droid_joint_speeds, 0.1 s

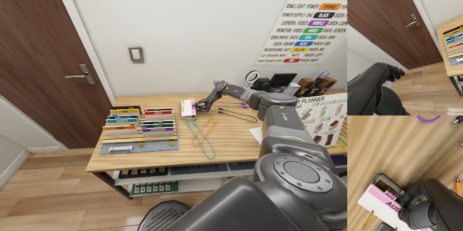R joints 70 65 -86 54 -54 62 -85, 533 -480 51, 50 79 -35, -15 -32 -93, 0, tips 15 40 124, 24 55 125, 7 54 125, -10 43 56, -22 41 51. L joints 32 119 19 117 121 -86 33, 271 340 477, 0 0 -100, -100 0 0, 96, tips 15 12 123, 21 -106 124, 4 -106 125, -13 -107 122, -28 -104 102. Torso joints 308. Base. Head -30 44. Camera 76 -41 581, 61 -36 -71, -50 -87 1

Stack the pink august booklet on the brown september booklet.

[0.00, 0.00, 0.00, 0.00, 0.00, 0.00, 0.00, 1.00, 0.000, 0.000, 0.000, 0.000, 0.022, 0.001, -0.001, 0.021, 0.000, 0.000, 0.000, 0.000, 0.000, 0.000, 0.000, 0.00, 0.00, 0.00, 0.00, 0.00, 0.00, 0.00, 0.00, 0.000, 0.000, 0.000, 0.000, 0.000, 0.000, 0.000, 0.000, 0.000, 0.000, 0.000, 0.000, 0.000, 0.000, 0.000, 0.000, 0.000, 0.000, 0.00, 0.00, 0.00]
